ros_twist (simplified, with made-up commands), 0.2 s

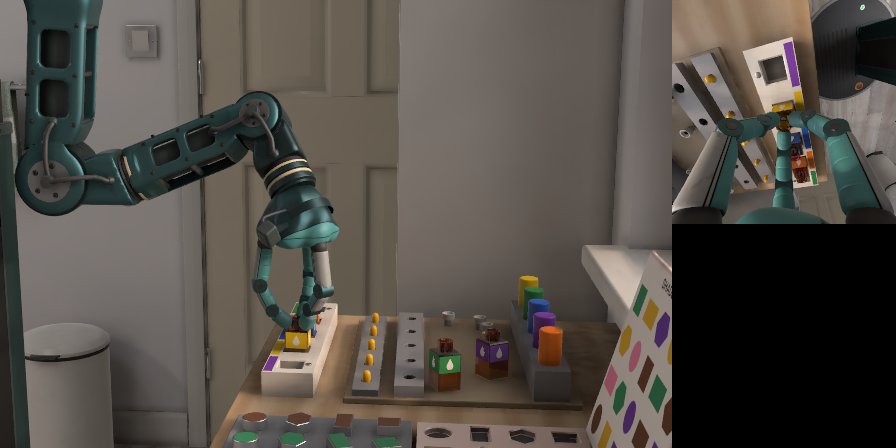R 342 -39 73, 0 0 -100, -70 71 0, 14, tips 0 -15 152, 13 8 152, -13 8 153. Base. Camera 471 -1232 422, -7 98 -19, 100 7 0

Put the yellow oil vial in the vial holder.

twist: {linear: {x: -0.001, y: 0.000, z: -0.013}, angular: {x: 0.00, y: 0.00, z: 0.00}}
gripper: {position: 0.000}
thumb: {thumb_x: 0.000, thumb_y: 0.000, thumb_z: 0.000}
index: {index_x: -0.001, index_y: 0.005, index_z: 0.004}
middle: {middle_x: 0.000, middle_y: 0.000, middle_z: 0.000}
cmd_vel: {linear: {x: 0.000, y: 0.000}, angular: {z: 0.00}}
